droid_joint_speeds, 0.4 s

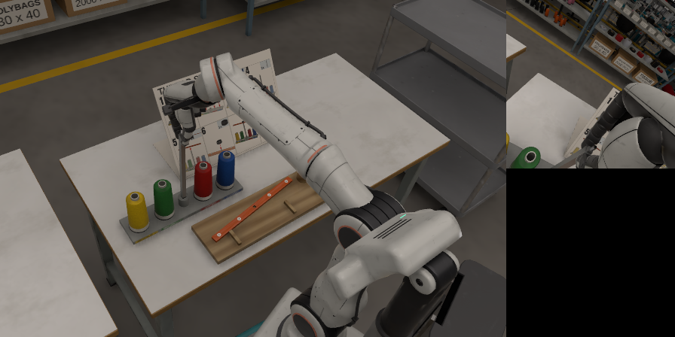R joints 13 -9 97 -22 66 -8, 572 -109 1053, 0 3 -100, 93 -37 -1, 0, tips 21 49 176, 23 76 178, 9 64 89, -14 61 79, -31 60 72. Torso joints 312. Base. Camera -15 523 1890, 34 -58 -74, -81 -58 8

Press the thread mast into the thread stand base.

[0.00, -0.01, 0.06, 0.02, -0.07, 0.02, 1.00, 0.000, 0.000, 0.000, 0.000, 0.000, 0.000, 0.000, 0.000, 0.000, 0.000, 0.000, 0.000, 0.000, 0.000, 0.000, 0.000, 0.000, 0.000, 0.000]
